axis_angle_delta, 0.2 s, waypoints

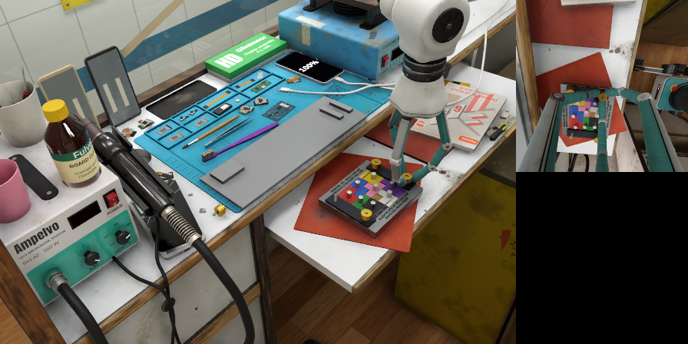R 547 -110 751, 0 0 -100, -91 41 0, 12, tips 0 -11 199, 11 7 200, -12 7 199. Base. Camera 235 498 1339, 57 -49 -65, -70 -71 -8

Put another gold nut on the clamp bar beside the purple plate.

position: -0.1 0.0 0.1; rotation: 0.00 0.00 -1.00 36.5; gripper: 0.0; thumb: 0.0 0.8 -0.2; index: -1.4 -0.4 -0.4; middle: 1.2 -0.8 -0.5
base: 0.0 0.0 0.0
